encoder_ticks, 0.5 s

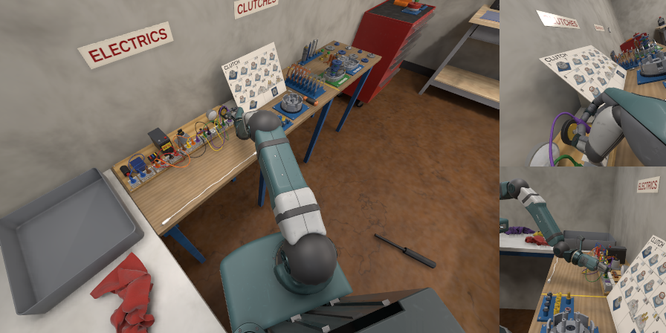R joints 2 71 70 -36 76, 874 6 942, 76 56 -34, 60 -80 3, 0, tips 18 36 106, 19 57 108, 6 46 62. Torso joints 687. Base. Camera 10 151 1629, 56 -18 -81, -30 -95 0
2073,2851,2848,1634,2916,0,18,36,106,19,57,108,6,46,62,687,0,0,2048

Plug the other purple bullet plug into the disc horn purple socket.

2070,2933,2793,1519,3023,0,19,43,102,20,48,102,6,46,62,687,0,0,2048
